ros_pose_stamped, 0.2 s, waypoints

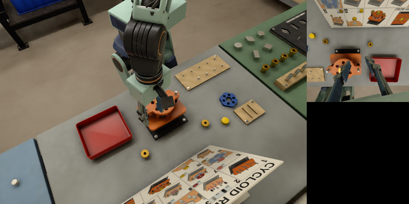R 349 -320 155, 1 -1 -100, -2 -100 1, 55. Base. Camera 566 -515 682, -39 36 -85, 73 69 -4
pose: {position: {x: 0.3493, y: -0.3202, z: 0.1550}, orientation: {x: 1.000, y: -0.008, z: 0.007, w: 0.005}}
gripper: {position: 0.0545}
base: {forward: 0.0000, left: 0.0000, turn_left: 0.000}

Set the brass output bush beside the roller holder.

pose: {position: {x: 0.3317, y: -0.2775, z: 0.1700}, orientation: {x: 0.998, y: -0.064, z: 0.004, w: 0.000}}
